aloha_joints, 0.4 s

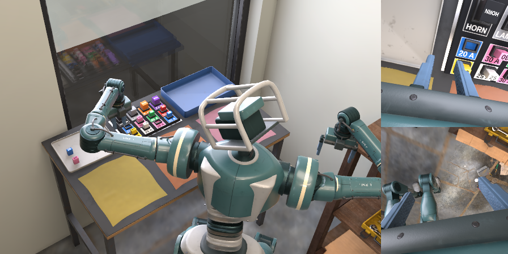R joints 94 79 -73 127 -76 106 -129, 327 -321 153, 0 1 -100, -1 -100 -1, 110. L joints 66 110 -68 103 98 -87 49, 270 573 89, 0 0 -100, 81 -59 1, 35. Torso joints 248. Base. Camera -1021 -112 1493, 69 19 -70, 30 -95 3
[1.146, 1.919, -1.179, 1.804, 1.710, -1.525, 0.851, 0.32, 1.640, 1.377, -1.278, 2.217, -1.335, 1.843, -2.259, 1.00, 0.248, 0.000, 0.000, 0.000]

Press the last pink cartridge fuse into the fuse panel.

[1.189, 2.102, -1.295, 1.780, 1.749, -1.476, 0.638, 0.32, 1.639, 1.378, -1.279, 2.217, -1.336, 1.842, -2.259, 1.00, 0.249, 0.000, 0.000, 0.000]
